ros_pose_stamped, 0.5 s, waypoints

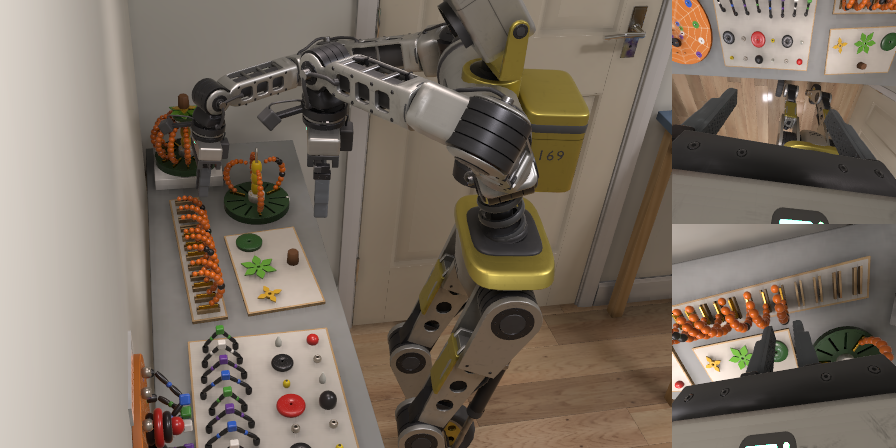R 573 -162 136, 12 9 -99, 24 -97 -6, 23. L 336 225 408, 0 0 -100, 0 -100 0, 110. Base. Camera 373 1330 1160, -5 -80 -60, -100 2 5
right_pose: {position: {x: 0.5734, y: -0.1621, z: 0.1359}, orientation: {x: -0.990, y: -0.120, z: -0.065, w: 0.040}}
right_gripper: {position: 0.0233}
left_pose: {position: {x: 0.3359, y: 0.2245, z: 0.4078}, orientation: {x: -1.000, y: -0.001, z: 0.000, w: 0.000}}
left_gripper: {position: 0.1100}
base: {forward: 0.0000, left: 0.0000, turn_left: 0.000}

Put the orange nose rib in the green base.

right_pose: {position: {x: 0.5726, y: -0.1588, z: 0.0786}, orientation: {x: -0.990, y: -0.116, z: -0.065, w: 0.040}}
